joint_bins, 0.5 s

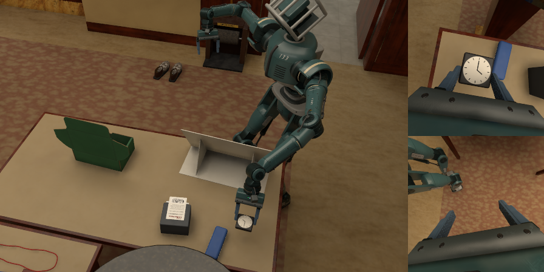R joints 111 104 -97 124 107 -95 -54, 289 -395 244, 6 27 -96, 97 -23 -1, 100. L joints 94 53 -122 51 -96 50 -124, 602 593 121, 33 38 -86, 75 -67 -1, 67. Torso joints 419. Base. Camera 1151 1264 1470, -32 -62 -72, -90 43 2

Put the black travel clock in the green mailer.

126 121 130 120 124 134 153 224 154 144 126 167 113 143 134 141 128 128 128 128
